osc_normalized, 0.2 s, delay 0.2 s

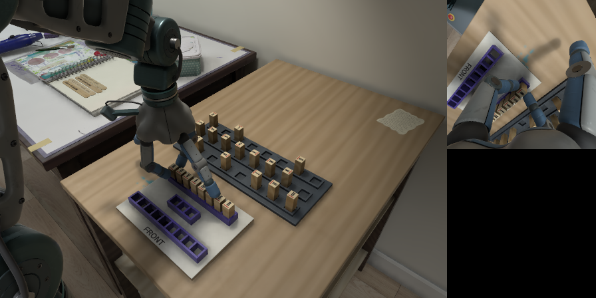R 503 7 53, 0 0 -100, 100 0 0, 18, tips 0 -19 157, 115 0 145, 0 18 156, -117 0 144. Base. Camera 236 -398 499, 54 53 -65, 68 -73 -3

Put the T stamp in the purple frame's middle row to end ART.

[0.029, -0.041, 0.092, -0.002, -0.001, -0.118, 0.76, 0.000, -0.007, 0.001, 0.028, 0.000, -0.016, 0.000, 0.006, 0.000, -0.027, 0.000, -0.019, 0.000, 0.000, 0.000]
